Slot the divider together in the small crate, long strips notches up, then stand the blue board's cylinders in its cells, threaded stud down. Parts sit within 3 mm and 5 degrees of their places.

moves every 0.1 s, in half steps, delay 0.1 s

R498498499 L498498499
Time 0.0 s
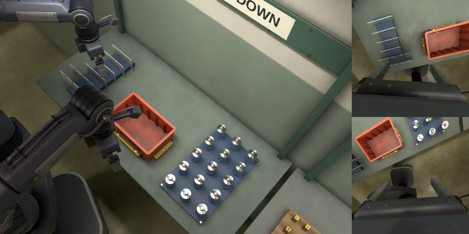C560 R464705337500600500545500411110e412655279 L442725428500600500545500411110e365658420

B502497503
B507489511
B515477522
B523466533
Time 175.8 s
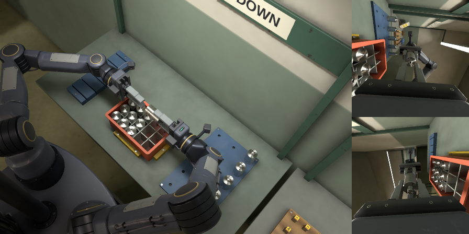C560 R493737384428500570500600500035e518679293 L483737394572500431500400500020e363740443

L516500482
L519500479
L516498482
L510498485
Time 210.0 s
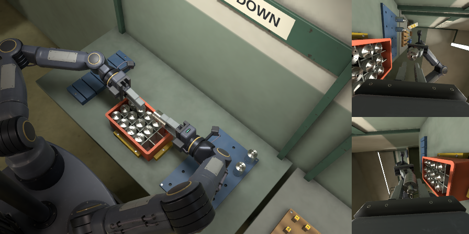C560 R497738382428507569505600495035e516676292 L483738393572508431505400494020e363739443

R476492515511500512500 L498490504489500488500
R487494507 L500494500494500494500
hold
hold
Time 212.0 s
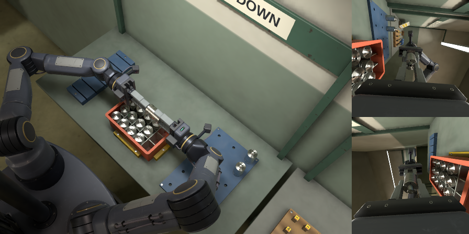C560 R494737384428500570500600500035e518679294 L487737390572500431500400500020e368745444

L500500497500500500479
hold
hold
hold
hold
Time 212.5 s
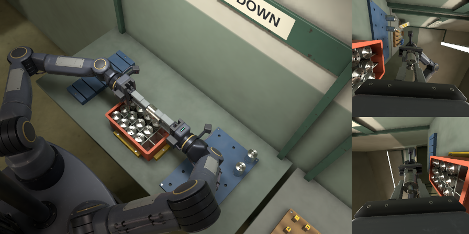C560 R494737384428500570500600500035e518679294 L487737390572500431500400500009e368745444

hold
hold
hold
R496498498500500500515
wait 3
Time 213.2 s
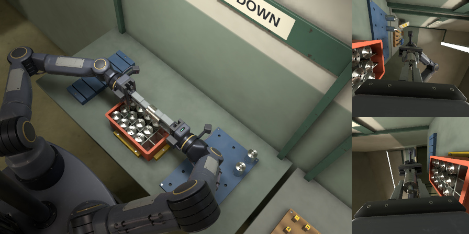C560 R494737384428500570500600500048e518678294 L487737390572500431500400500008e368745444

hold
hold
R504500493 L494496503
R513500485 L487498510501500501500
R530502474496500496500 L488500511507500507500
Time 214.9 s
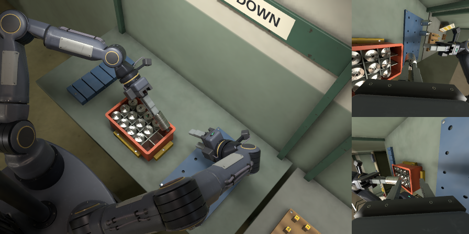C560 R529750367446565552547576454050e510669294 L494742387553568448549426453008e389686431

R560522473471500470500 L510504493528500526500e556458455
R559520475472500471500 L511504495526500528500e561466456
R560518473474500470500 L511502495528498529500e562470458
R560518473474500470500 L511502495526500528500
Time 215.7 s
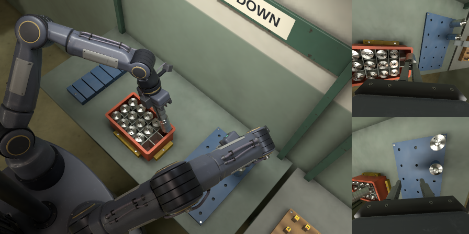C560 R555758356481596519569527433050e508670303 L499744385519596482569474433008e415675412

R556516475474500472500 L509508497526500525500
R546510479479500478500 L504514499521500519500
R530506485485500484500 L499518499514500514500
R517500492492500491500 L496516501507500507500
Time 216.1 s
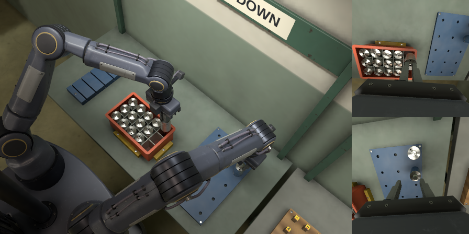C560 R565761351496600504572506431050e508671308 L501746384504600497572495430008e424676406

L497508500503500503500
R499498499499500499500
hold
hold
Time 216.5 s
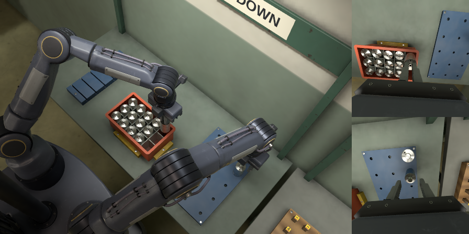C560 R568762350500600500572500430050e508671309 L501749385500600500572500430008e426677405

hold
R496498501
R493498501 L496496501
hold
hold
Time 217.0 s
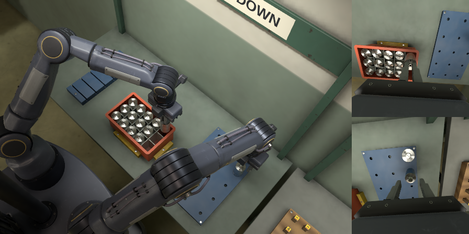C560 R567762350500600500572500430050e508671309 L501749385500600500572500430008e426677405

hold
R499510501 L496508498
R499524501 L494520497
R497544500 L494532497
R497554500501498499500 L496538498
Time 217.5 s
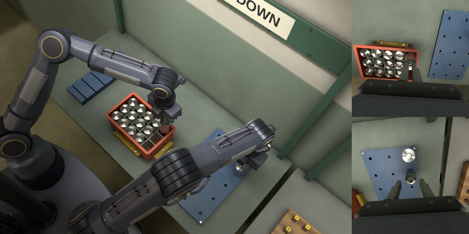C560 R567765350500600500572500430050e509673311 L501752384500600500572500430008e427678405

R497548500 L497542500e510518513
R497534500 L497544500e511522514
R497516500 L497544500
L497540500
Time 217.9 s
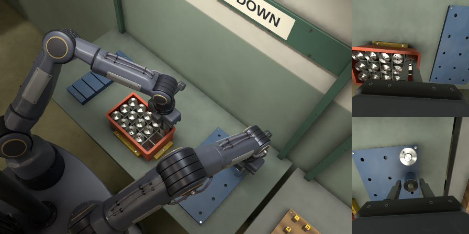C560 R567775350500600500572500431050e511675312 L501761384500600500572500430008e429681407

L497530500
L497518500
L497506500
hold
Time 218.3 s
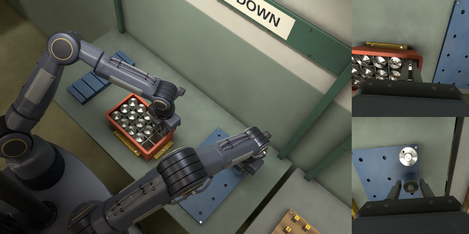C560 R567775350500600500572500431050e511675312 L501767384500600500572500430008e430683408

hold
R499498499500500500460 L497500500500500500510
R499498499500500500460 L497500500500500500505
R497498500500500500460
R497498500500500500460
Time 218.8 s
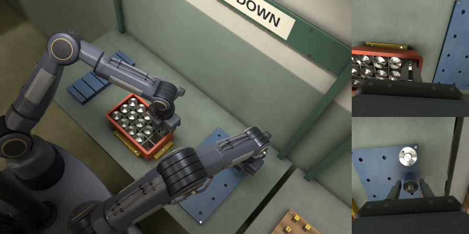C560 R567775350500600500572500431040e511675312 L501767384500600500572500430018e430683408

R497498500500500500465
hold
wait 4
R496486501 L499488499499500499500
R496468501503500503500 L499474499497500497500
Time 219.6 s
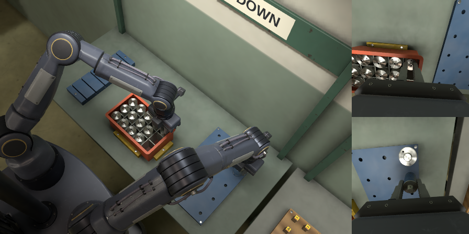C560 R567775350500600500572500431035e512675312 L501766385500600501572501430013e430683408

R496444504511500512500 L499456499489500488500
R493426504519500520500 L496450498481500480508
R490414507525500526500 L493458501475500474500
R481412509526500528500 L487472504474500472500
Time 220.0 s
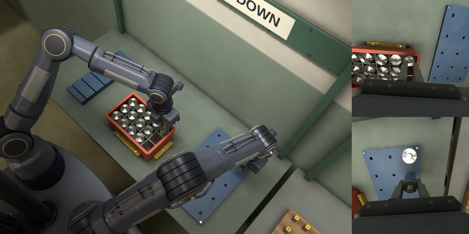C560 R566763351490599509572514432035e512673305 L501758384510599491571487431014e420679412

R468428516526500528500 L484480507472500471500
R450448523528500529500 L483482505472500471500e429512551
R431466529528500529500 L481482507472500471500
R421480533526500528500 L481482507472500471500
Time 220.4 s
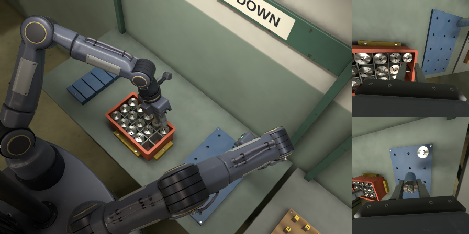C560 R559750355471591528566541437035e511672299 L498754385529592473566460436021e406680422

R417486535528500529500 L483482508472500471500
R417486535528502529500 L481482509472500471500
R418484536528500529500 L481482507471502472500
R416482536528500529500 L480480508471502472500
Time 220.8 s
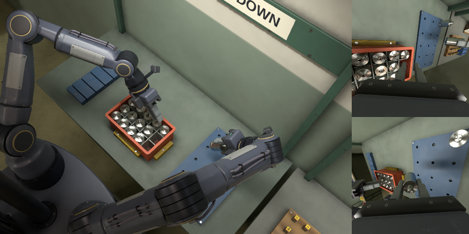C560 R545748361456579543557561445035e511671296 L495751387544579458557439445021e395684428

R417484535528500529500e497498491 L480480508472500471500
R420484532528500529500 L480478508472500471500
R419482533528500529500 L480478508471500470500e441596542
R419482533528500529500 L481478509471500470500e445608538
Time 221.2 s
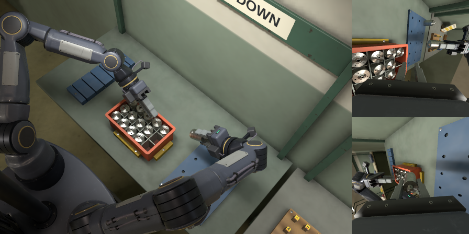C560 R526744370440556558540583462035e510670292 L491746389560556442540417461021e379702439

R420482532528500529500 L480478511472500471500
R420482532528500529500 L479476509472500471500
R423482529528500529500 L480476511472500471500
R421482531528500529500 L479476509472500471500
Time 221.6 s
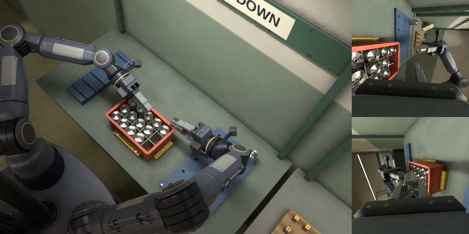C560 R510741377432530566522595479035e513673292 L487742392569530434521405479021e368724444

R427482528526500528500 L479478509474502472500
R436482522523500525500 L481480509477502475500
R451486516518500519500 L486486508482500481500
R470492509511500512500 L490490504489500488500
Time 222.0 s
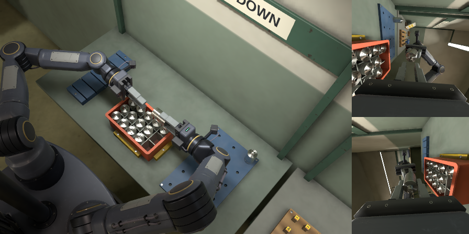C560 R497738382428507569505600495035e516676293 L484738394572507431505400495021e364741443

R484496504
hold
hold
hold
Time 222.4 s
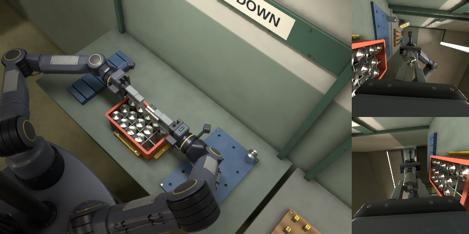C560 R493737384428500570500600500035e518678294 L482737395572500430500400500021e363746442

hold
R500498497
L502500496
R501498499
R501498499
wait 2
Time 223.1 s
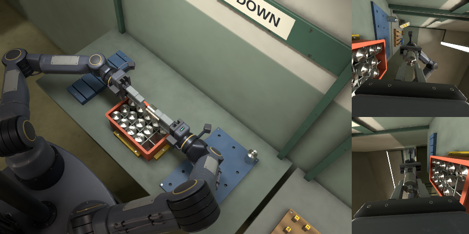C560 R494737384428500570500600500035e518678294 L483737394572500430500400500021e363746442

L506498489
L515498481
L520498478
L517500481
L512500486
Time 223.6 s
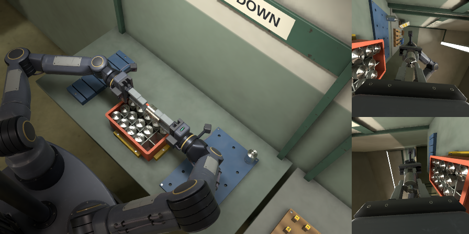C560 R494737384428500570500600500035e518678294 L486737391572500430500400500021e367746443

L507498490
L503498494
hold
L500498497500500500479
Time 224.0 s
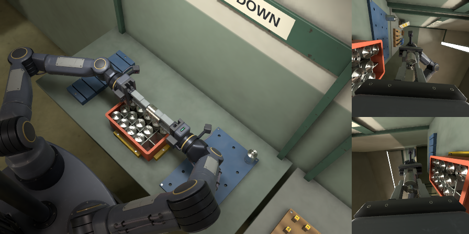C560 R494737384428500570500600500035e518678294 L487737390572500430500400500021e369746444

hold
hold
hold
hold
R496498498
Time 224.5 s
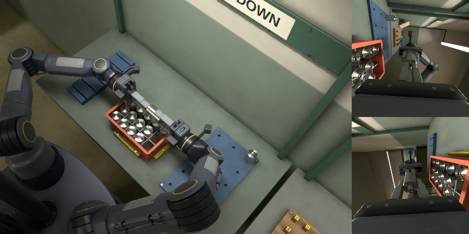C560 R494737384428500570500600500035e518678293 L487737390572500430500400500009e369746444

hold
hold
R496498498500498500515
hold
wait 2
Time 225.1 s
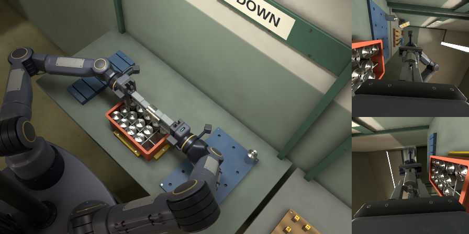C560 R494737384428500570500600499035e518678294 L487737390572500430500400500008e369746444

hold
hold
R504500493 L494498503
R514500486 L484498510501500501500
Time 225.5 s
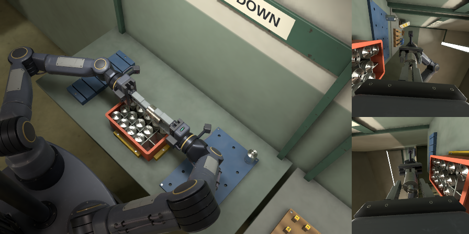C560 R494737383428500569500600500050e518678293 L487737390572500430500400500008e368745444

R533504477497500494500 L484500510507500507500
R553510469490500487500 L496504498515500516500
R566516471482500481500 L506506486521500522500e511410506
R568520479477500475500 L509508483526500525500e523394501
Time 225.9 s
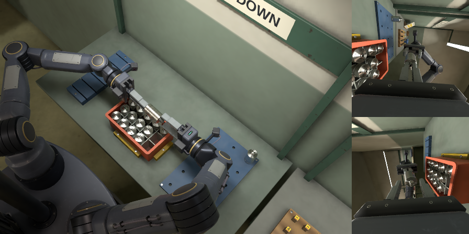C560 R504739378428511569508599493050e517677291 L486738390571514431510401490008e368733444

R567522486472500471500 L509508483526500528500e527386494
R568524488471500470500 L509506483528500529500
R568524488472500471500 L508508482526500528500
R568524488472500471500 L509508483528500526500
